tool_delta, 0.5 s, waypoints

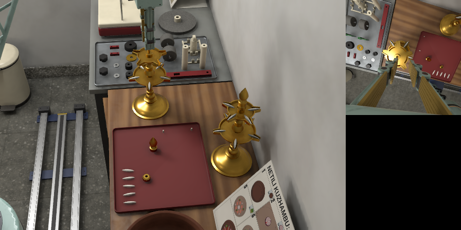R -69 920 1201, 1 100 1, 24 0 -97, 36. Camera 1283, 1 74 68, 100 -2 0

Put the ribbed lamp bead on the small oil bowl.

R476598557499499500500
